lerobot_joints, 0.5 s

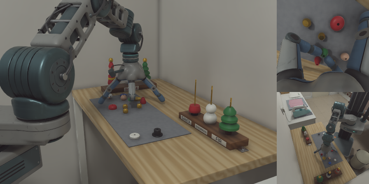R joints 69 -74 48 72 0 60 -25, 603 -114 15, 0 0 -100, 87 49 0, 15, tips 0 -16 127, 117 0 144, 0 17 128, -116 0 145. Torso joints 508. Camera -289 -586 370, 85 43 -30, 44 -90 -2
{"j1.pos": 68.7, "j2.pos": -73.6, "j3.pos": 47.7, "j4.pos": 72.4, "j5.pos": 0.1, "j6.pos": 59.9, "j7.pos": -24.7, "grip.pos": 9, "thumb_x.pos": 0.0, "thumb_y.pos": -16.4, "thumb_z.pos": 127.4, "index_x.pos": 117.0, "index_y.pos": 0.0, "index_z.pos": 143.8, "middle_x.pos": 0.0, "middle_y.pos": 17.1, "middle_z.pos": 127.6, "ring_x.pos": -115.7, "ring_y.pos": 0.0, "ring_z.pos": 145.0, "t1.pos": 508.1}

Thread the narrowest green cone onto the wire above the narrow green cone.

{"j1.pos": 69.8, "j2.pos": -70.0, "j3.pos": 37.3, "j4.pos": 71.1, "j5.pos": 0.4, "j6.pos": 71.6, "j7.pos": -26.2, "grip.pos": 0, "thumb_x.pos": 0.0, "thumb_y.pos": -11.4, "thumb_z.pos": 123.4, "index_x.pos": 106.3, "index_y.pos": 0.0, "index_z.pos": 151.1, "middle_x.pos": 0.0, "middle_y.pos": 8.6, "middle_z.pos": 120.0, "ring_x.pos": -105.0, "ring_y.pos": 0.0, "ring_z.pos": 152.5, "t1.pos": 509.0}
